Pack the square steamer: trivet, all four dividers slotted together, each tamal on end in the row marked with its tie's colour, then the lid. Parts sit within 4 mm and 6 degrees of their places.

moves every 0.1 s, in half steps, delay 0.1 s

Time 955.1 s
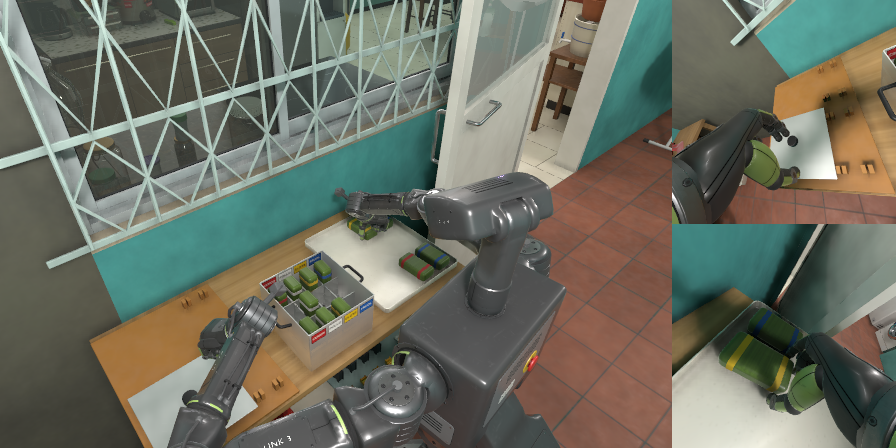C539 R525768569491599508574502567038t516510624i515583625m506543574r490540566l478539560e564689501 L439718408499600500588501453050t515486624i524421625m507421625r490460566l478461560e446671320

Rt499505500i500501500
Rt499502500i500498500
Rt500506500i501493500m500500498r500500498l501500498
Rt501507499i501489499m500500497r500500497
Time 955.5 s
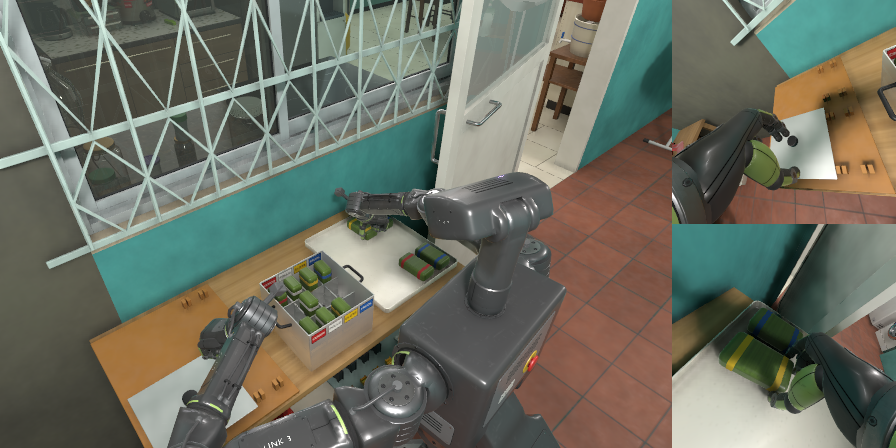C539 R525768569491599508574502567034t515514624i515582626m506543574r490540566l478539560e564689501 L439718408499600500588501453050t515486624i524421625m507421625r490460566l478461560e446671320

Rm500500497r500500497l501500497
Rt500509499i500490499m500500497r500500497
Rm500500497r500500497l501500498
Ri500492499m500500497r500500497l500500498
hold
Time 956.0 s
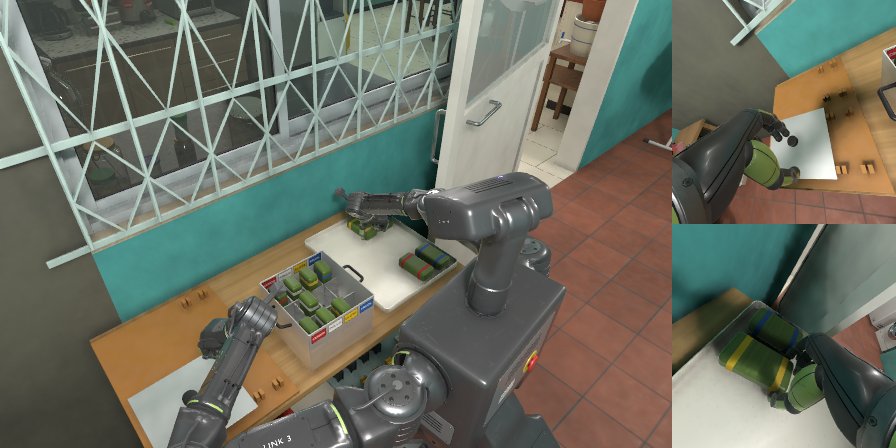C539 R525768569491599508574502567033t515514624i515579625m506543569r490540562l479539556e564689501 L439718408499600500588501453050t515486624i524421625m507421625r490460566l478461560e446671320

R502496500t501509499m500500497r500500497l500500498
R502490500
R502480500m500500497r500501497l500501498
R504462497e510468511
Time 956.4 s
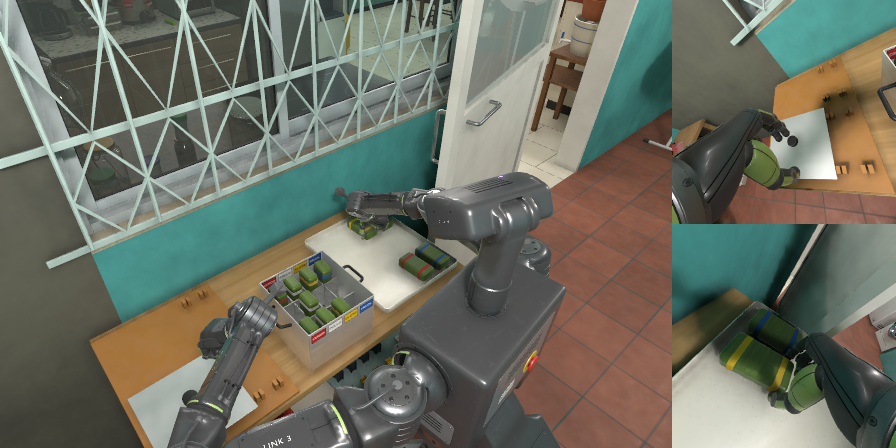C539 R525767569491599508574502567032t515514624i515579625m506544566r490540558l479540553e565689501 L439718408499600500588501453050t515486624i524421625m507421625r490460566l478461560e446671320

R504444497m500501498l500501498
R504424499r499501499
R502414498500498500500
R498410490500494500500
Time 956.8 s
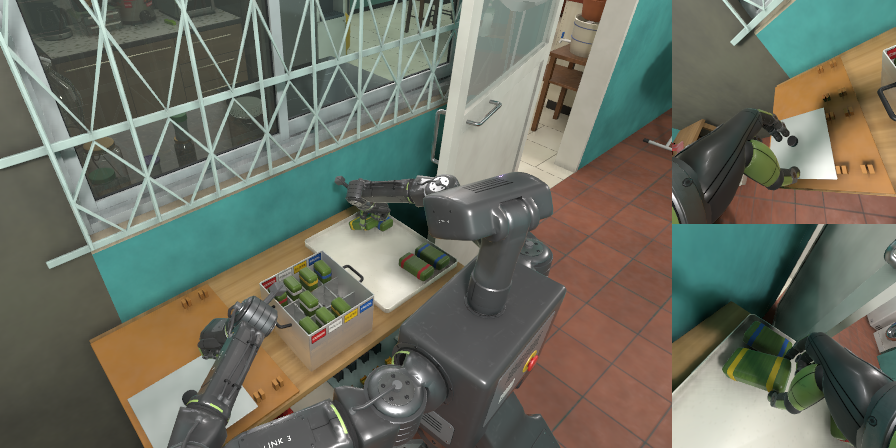C539 R526754569491599508574502567033t516514624i515579625m506544563r490541557l478541551e568681504 L439718408499600500588501453050t515486624i524421625m507421625r490460566l478461560e446671320

R495414479500490500500m500501499r500502499l500501499
R488422463500484500500e533442507
R482432450500476498500
R476440437500468498500
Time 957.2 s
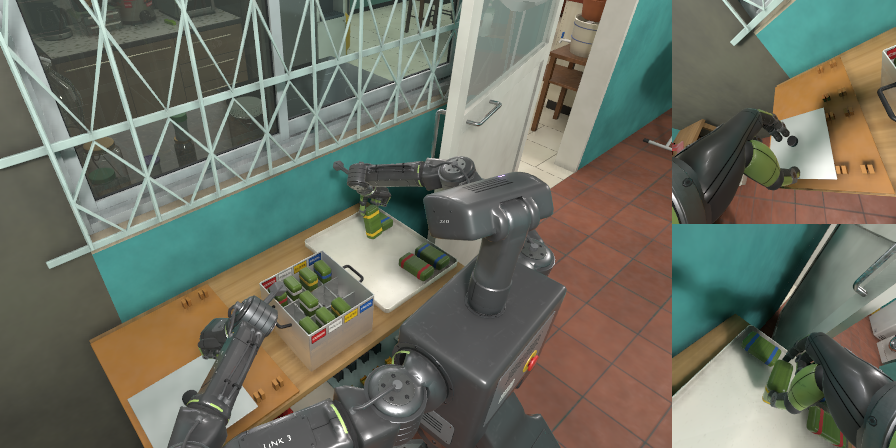C539 R523737564490599507567501574033t516514624i515579625m506545563r490543556l478542550e576669507 L439718408499600500588501453050t515486624i524421625m507421625r490460566l478461560e446671320

R473446431500464498500
R473446429500464500500
R471446430500464500500
R471446428498464498500
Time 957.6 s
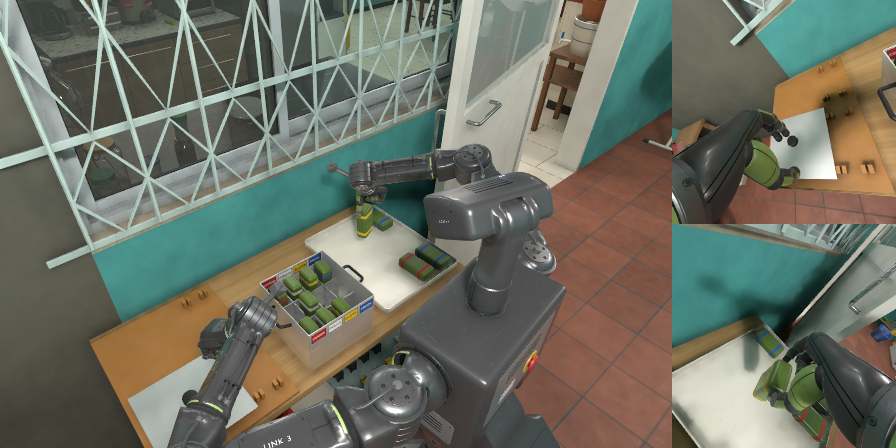C539 R517725549489599505545500589033t516514624i515579625m506545563r490543556l478542550e584660507 L439718408499600500588501453050t515486624i524421625m507421625r490460566l478461560e446671320

R471448428498464498500e513466494
R471448430500462498500e511466492
R471448430500462500500e507470493
R473454427498464500500
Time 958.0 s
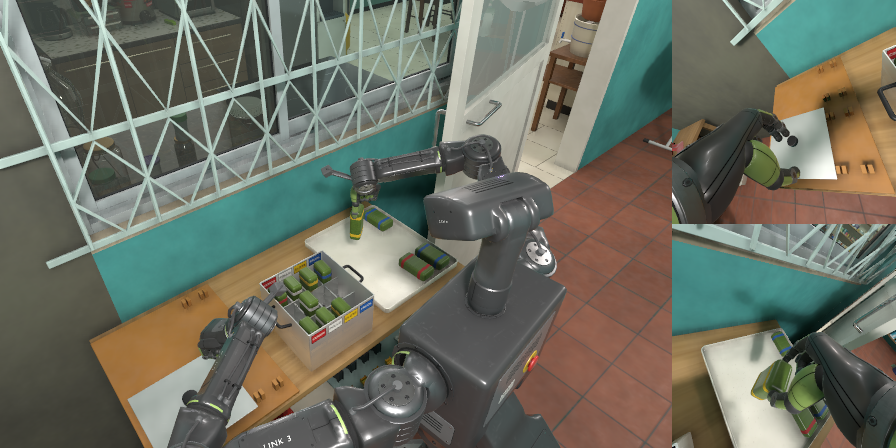C539 R511714533490599502519500598033t516514624i515579625m506545563r490543556l478542550e587653506 L439718408499600500588501453050t515486624i524421625m507421625r490460566l478461560e446671320

R471460428498464498500
R470474426500464498500
R468484426500464500500
R470492426498464500500e487488494
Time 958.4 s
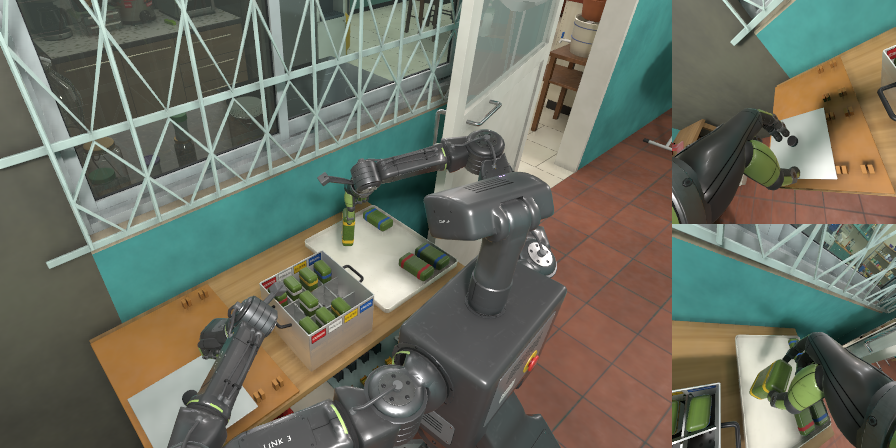C539 R505708519490600499495500600033t516514624i515579625m506545563r490543556l478542550e587649505 L439718408499600500588501453050t515486624i524421625m507421625r490460566l478461560e446671320

R470496424498462500500
R470496424500462498500
R468498426500464498500
R468498424500464500500
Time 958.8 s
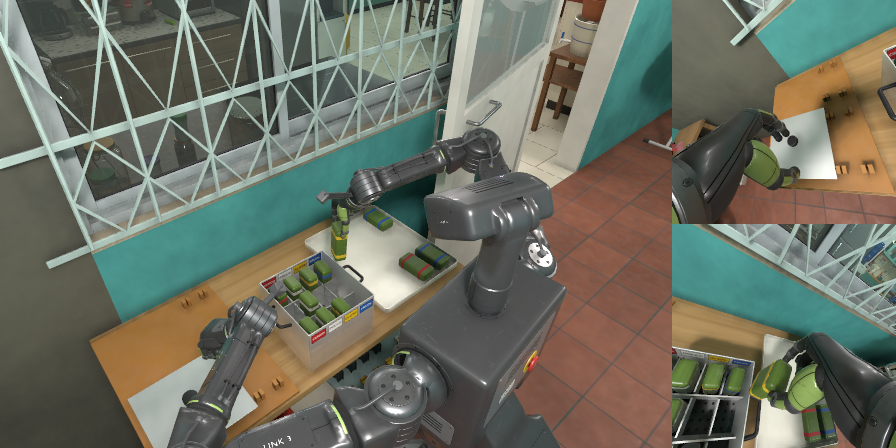C539 R498707500492600496464501593033t516514624i515579625m506545563r490543556l478542550e584647504 L439718408499600500588501453050t515486624i524421625m507421625r490460566l478461560e446671320

R470498426500464500500t499508499i501491499e474492492
R473498429498468500500e472490490
R476496437498474500500
R480498448500482500500
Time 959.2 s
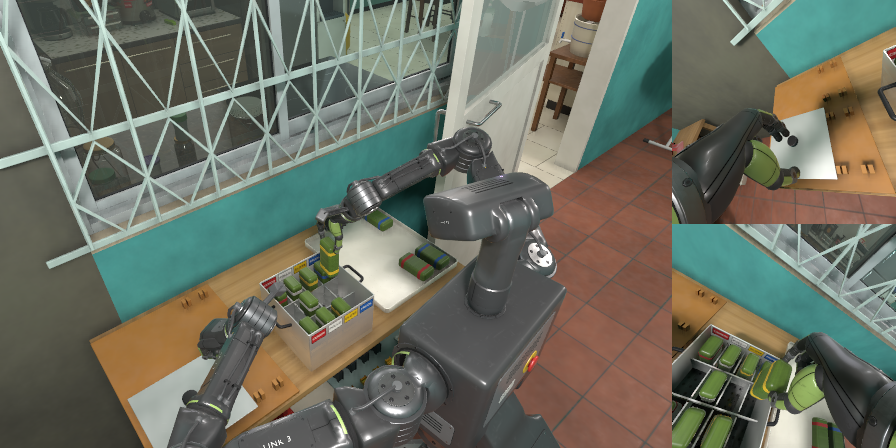C539 R491707484493600494442501582033t515514624i515579625m506545563r490543556l478542550e578646502 L439718408499600501588501453050t515486624i524421625m507421625r490460566l478461560e446671320

R486498460500490500500
R492498475
R498496486
R501496494
